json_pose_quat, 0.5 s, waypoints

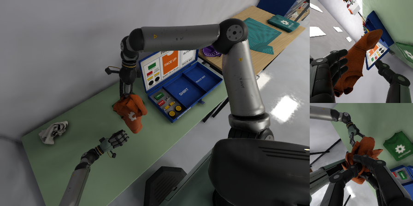R 573 -48 488, -11 34 -93, 85 -45 -27, 0, tips 0 -6 144, 23 -10 141, 0 11 150, -23 -2 144. L 530 59 198, -2 -100 2, 71 -3 -71, 66, tips 0 42 145, 23 -41 147, 0 -41 147, -23 -41 147. Base. Camera 191 115 1053, 38 -36 -85, -65 -76 3
{"right": {"position": [0.573, -0.048, 0.488], "rotation": [0.179, -0.852, -0.491, -0.036], "gripper": 0.000, "thumb": [0.000, -0.006, 0.144], "index": [0.023, -0.010, 0.141], "middle": [0.000, 0.011, 0.150], "ring": [-0.023, -0.002, 0.144]}, "left": {"position": [0.530, 0.059, 0.198], "rotation": [0.265, 0.275, 0.645, -0.662], "gripper": 0.066, "thumb": [0.000, 0.042, 0.145], "index": [0.023, -0.041, 0.147], "middle": [0.000, -0.041, 0.147], "ring": [-0.023, -0.041, 0.147]}, "base": [0.000, 0.000, 0.000]}

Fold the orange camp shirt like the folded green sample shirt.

{"right": {"thumb": [0.000, 0.013, 0.133], "index": [0.023, -0.011, 0.141], "middle": [0.000, -0.009, 0.141], "ring": [-0.023, -0.006, 0.142]}, "left": {"position": [0.527, 0.053, 0.200], "gripper": 0.085, "thumb": [0.000, 0.053, 0.145], "index": [0.023, -0.051, 0.147], "middle": [0.000, -0.051, 0.147], "ring": [-0.023, -0.051, 0.147]}, "base": [0.000, 0.001, 0.000]}
